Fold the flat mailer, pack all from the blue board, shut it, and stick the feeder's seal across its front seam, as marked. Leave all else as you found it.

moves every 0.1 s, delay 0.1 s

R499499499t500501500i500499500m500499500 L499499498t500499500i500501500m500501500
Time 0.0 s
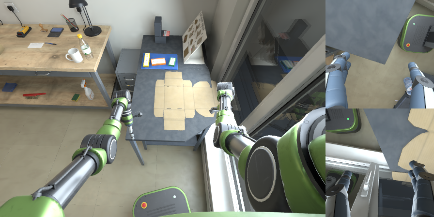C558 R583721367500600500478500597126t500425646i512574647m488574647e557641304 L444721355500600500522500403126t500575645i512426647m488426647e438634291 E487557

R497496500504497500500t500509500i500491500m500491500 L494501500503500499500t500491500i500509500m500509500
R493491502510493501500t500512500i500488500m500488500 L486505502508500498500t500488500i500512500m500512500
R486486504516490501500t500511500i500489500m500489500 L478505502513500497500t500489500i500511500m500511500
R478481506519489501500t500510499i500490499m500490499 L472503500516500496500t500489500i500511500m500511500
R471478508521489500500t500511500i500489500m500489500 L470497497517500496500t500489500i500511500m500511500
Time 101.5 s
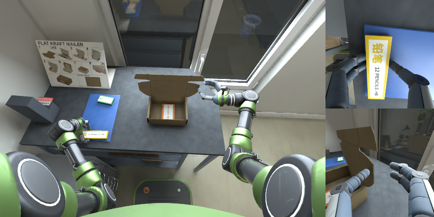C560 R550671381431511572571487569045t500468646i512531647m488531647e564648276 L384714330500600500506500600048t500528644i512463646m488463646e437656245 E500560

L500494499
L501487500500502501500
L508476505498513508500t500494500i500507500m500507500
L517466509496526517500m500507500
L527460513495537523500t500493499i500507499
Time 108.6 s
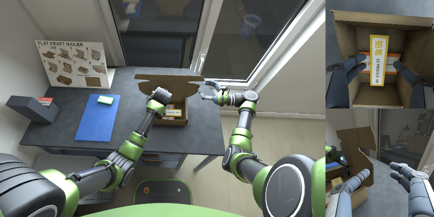C560 R550671381431511572571487569045t500468646i512531647m488531647e564648276 L493699364500600501508499600060t500539645i512462647m488462646e451651270 E500560

hold
L499498499
hold
L499498498499499499500t500504501i500496500m500496500
L497492497497491493500t500507501i500493500m500493500
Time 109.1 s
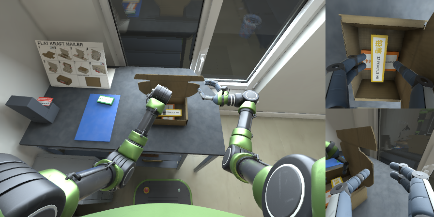C560 R550671381431511572571487569045t500468646i512531647m488531647e564648276 L493697364500600500508500600060t500539645i512462647m488462646e451651270 E500560

L494484495495481487500
L491478494494473482500t500504500
L488475493493469480500
L486473494492467480500
L485472495492467480500
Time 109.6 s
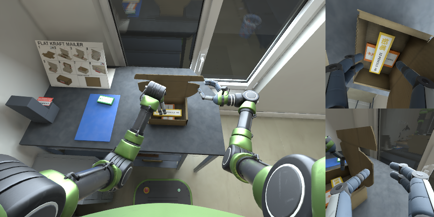C560 R550671381431511572571487569045t500468646i512531647m488531647e564648276 L491691362519598496482507598074t500546646i512455647m488455646e449651270 E500560

L483472496492467480500
L482473496492466480500
L480474497491466481500
L479475498491466481500
L478476498491466482500
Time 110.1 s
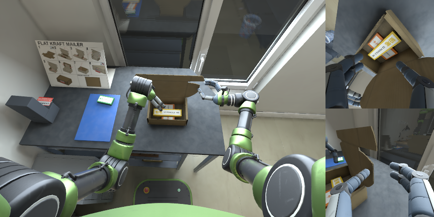C560 R550671381431511572571487569045t500468646i512531647m488531647e564648276 L486680361545589501445527579074t500546646i512455647m488455646e445652268 E500560

L477478498492466482500
L477480499492465483500
L477482499492465483500
L477484500492465483500
L477486500492465483500
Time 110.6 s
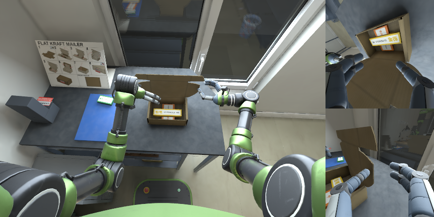C560 R550671381431511572571487569045t500468646i512531647m488531647e564648276 L478672361561577517425550544074t500546646i512455647m488455646e442653266 E500560

L477489500492465483500
L477492500492465483500
L477495500492465483500
L478496501493465483500
L478499501493465483500
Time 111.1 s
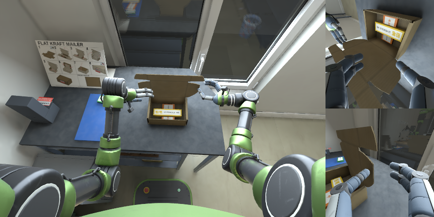C560 R550671381431511572571487569045t500468646i512531647m488531647e564648276 L469668362565565539428570503074t500546646i512455647m488455646e439654262 E500560

L478500502492464484500
L477502502492464484500
L477503502492464484500
L476504502492464484500
L477505502492465484500
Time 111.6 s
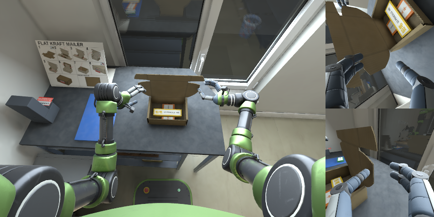C560 R550671381431511572571487569045t500468646i512531647m488531647e564648276 L461668364554557562453581466074t500546646i512455647m488455646e438655256 E500560

L476505502491464485500
L476505502491464485500
L476505502491464485500
L476505502491464485500
L476505502491464485500
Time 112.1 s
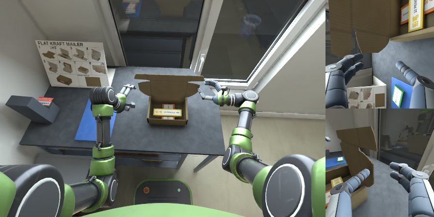C560 R550671381431511572571487569045t500468646i512531647m488531647e564648276 L451670366532557576492581442074t500546646i512455647m488455646e437655253 E500560

L476504502490464485500
L476504501490464486500
L477503501490464486500
L478503501490464486500
L478503501489464486500
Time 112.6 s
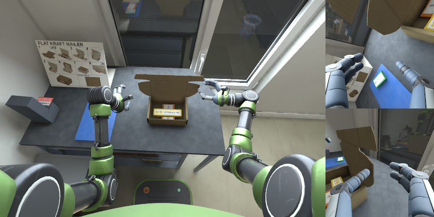C560 R550671381431511572571487569045t500468646i512531647m488531647e564648276 L442672367507563577536571439074t500546646i512455647m488455646e437655254 E500560

L479503502489464486500
L479503502489464486500
L480504501489464486500
L480505501489464486500
L481506502489464486500
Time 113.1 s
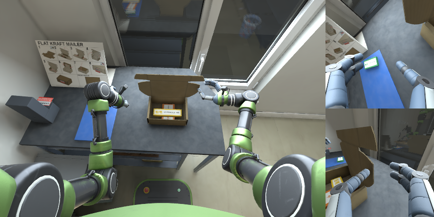C560 R550671381431511572571487569045t500468646i512531647m488531647e564648276 L433674368485575565573552457074t500546646i512455647m488455646e436655258 E500560

L481507502490464486500
L481508503490464486500
L481510503490464486500
L482512504490464486500
L482514505490464486500
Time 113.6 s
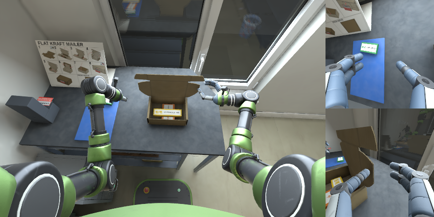C560 R550671381431511572571487569045t500468646i512531647m488531647e564648276 L426678369474586543594533492074t500546646i512455647m488455646e435653265 E500560

L482515506491464487500
L481516507491464487500
L481518508492463487500
L480519509493463487500
L479520511494463487500
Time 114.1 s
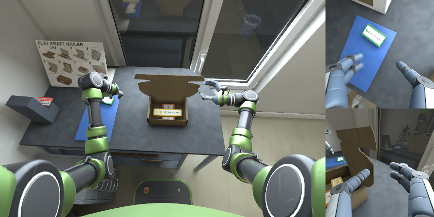C560 R550671381431511572571487569045t500468646i512531647m488531647e564648276 L419684371475595518592518535074t500546646i512455647m488455646e432651272 E500560

L478521513495463487500
L477521516496462487500
L476521518497462488500
L474519521498462489500
L473518523499463489500
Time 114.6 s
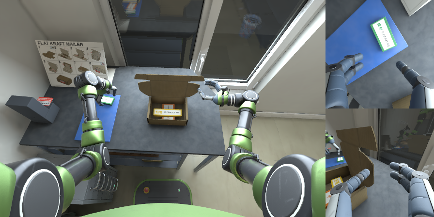C560 R550671381431511572571487569045t500468646i512531647m488531647e564648276 L411693377487599502566507575074t500546646i512455647m488455646e428648279 E500560

L473516524501466491500
L475512523502470492500
L480509519502476494500
L484505515502482496500
L490502510502489498500
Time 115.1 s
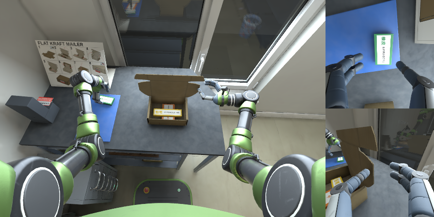C560 R550671381431511572571487569045t500468646i512531647m488531647e564648275 L402699385499600499531502595074t500546646i512455647m488455646e424644286 E500560

hold
hold
hold
hold
L499515500500498500500m500501500
L498530501500497500500t500496500i500503500m500503500
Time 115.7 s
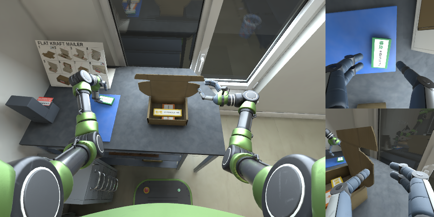C560 R550671381431511572571487569045t500468646i512531647m488531647e564648275 L400699388500600500524500597074t500546646i512455647m488455646e423643288 E500560

L498539500t500498500i500501500m500501500
L499537500t500497500i500503500m500503500
L500529499t500501500i500500499m500499500
L500520499i500500499
L500511498i500499500m500499500
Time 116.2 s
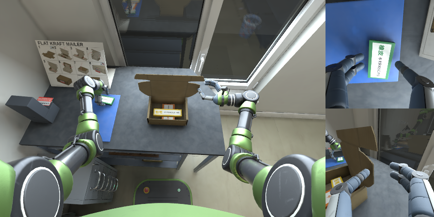C560 R550671380431511572571487569045t500468646i512531647m488531647e564648275 L399711388500600500521500598069t500544646i512457647m488457646e422642289 E500560

L500505499
hold
Lt500496500i500505500m500504500
Lt500488500i500512500m500512500
hold
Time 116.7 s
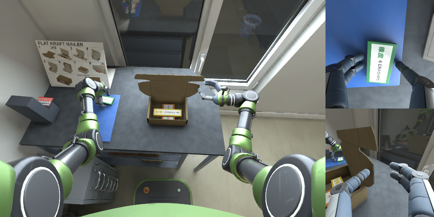C560 R550671381431511572571487569045t500468646i512531647m488531647e564648276 L399714388500600500521500598071t500545646i512456646m488457646e422642290 E500560

Lt500488500i500512500m500512500
Lt500499499i500501500m500501500
Lt500495499i500503500m500503500
Lt500491498i500505499m500505499
hold
Lt500490498i500507499m500507499
hold
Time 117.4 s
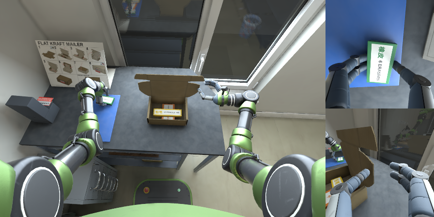C560 R550671381431511572571487569045t500468646i512531647m488531647e564648276 L399714389500600500521500598050t500534645i512467646m488466646e422642290 E500560

hold
L500495498t500492499
L502488497500501500500
L510472493497505503500
L520458488493510507500
L532454478489513509500
L540458469487513510500
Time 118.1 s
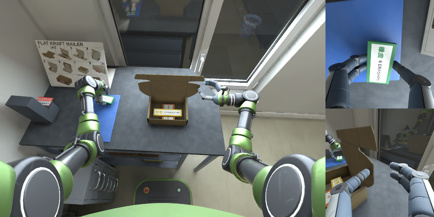C560 R550671380431511572571487569045t500468646i512531647m488531647e564648275 L402708387498600497525503597050t500534645i512467646m488467646e424643288 E500560

L547467461486512509500
L549475457487510508500
L551482454489507507500
L552487453491505506500
L555491454494503505500
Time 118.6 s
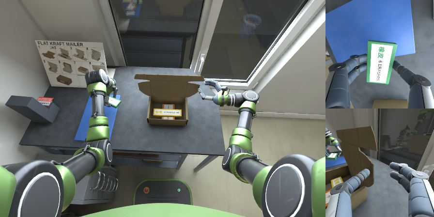C560 R550671380431511572571487569045t500468646i512531647m488531647e564648275 L418695373484597483538522590050t500534645i512467646m488467646e432648281 E500560

L557492458497502504500
L560491466501502502500
L563489476504502499500
L565486488507504496500
L566483497509505494500
